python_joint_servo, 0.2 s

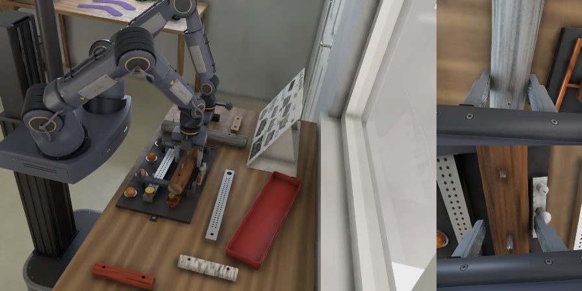R joints -20 56 9 99 -41 42 -30, 432 5 71, 0 0 -100, 100 0 0, 68. L joints 0 48 -19 108 -15 22 2, 430 275 14, 0 0 -100, 0 -100 0, 50. Torso joints 577. Base. Camera 686 -1027 910, -12 80 -58, 97 21 9
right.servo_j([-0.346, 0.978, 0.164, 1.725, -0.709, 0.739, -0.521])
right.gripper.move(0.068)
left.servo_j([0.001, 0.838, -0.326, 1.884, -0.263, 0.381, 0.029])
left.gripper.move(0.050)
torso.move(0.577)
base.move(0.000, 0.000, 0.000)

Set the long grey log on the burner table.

right.servo_j([-0.345, 0.979, 0.166, 1.719, -0.706, 0.748, -0.525])
right.gripper.move(0.029)
left.servo_j([0.001, 0.837, -0.325, 1.884, -0.263, 0.383, 0.028])
left.gripper.move(0.068)
